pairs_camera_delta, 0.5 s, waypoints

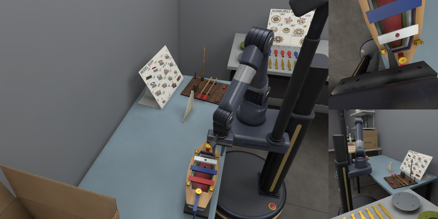R 253 203 1133, 4 77 63, -96 -15 25, 26. Base. Camera 1788, -4 -77 -64

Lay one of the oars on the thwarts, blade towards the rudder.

position x=+6 y=-87 z=+66 rotation rx=+0.0 ry=+0.2 rz=+0.2 | base forward=+0 left=+0 turn_left=+0.0
